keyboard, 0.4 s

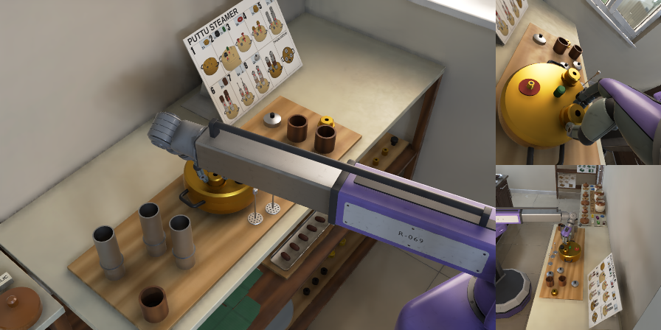R -90 1021 977, -1 100 1, 94 1 35, 35, tips 16 22 122, 24 72 122, 7 72 123, -8 29 64, -17 31 57. Base. Camera 1148, -1 71 70, 100 1 0

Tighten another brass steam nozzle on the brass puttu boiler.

> d1 r2 e3 z2 thumb 2 -16 4 index 0 4 1 middle 0 10 3 ring 1 0 1
